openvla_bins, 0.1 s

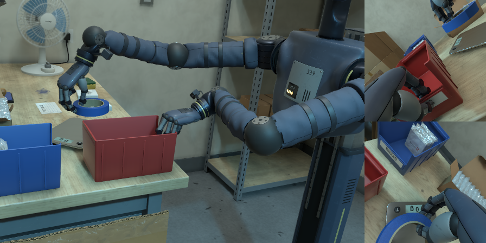R -330 -45 1233, 6 88 46, -76 34 -55, 11, tips 16 34 124, 24 60 125, 7 60 125, -10 43 56, -22 41 51. L -61 62 1203, -45 88 13, 77 31 56, 0, tips 15 -37 124, 23 -52 125, 6 -52 125, -10 -43 56, -22 -42 51. Camera 546, 10 -93 -35

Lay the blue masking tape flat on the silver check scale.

117 132 139 128 128 128 0 128 128 128 128 128 128 128 128 128 128 128 128 128 128 128 128 128 128 128 128 128 0 128 128 128 128 128 128 128 128 128 128 128 128 128 128 128
